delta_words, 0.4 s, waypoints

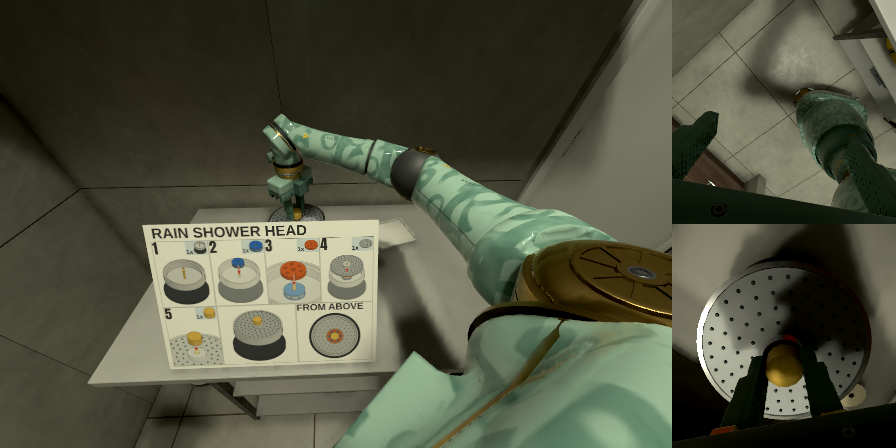R -112 411 506, 0 100 0, 59 0 80, 29. L -470 195 -132, 0 100 0, 76 0 66, 110. Base. Head -41 42. Camera 546, 0 67 74, 100 0 0

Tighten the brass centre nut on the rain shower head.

R down 1 tipaway 0 open 23 L right 0 B500500500
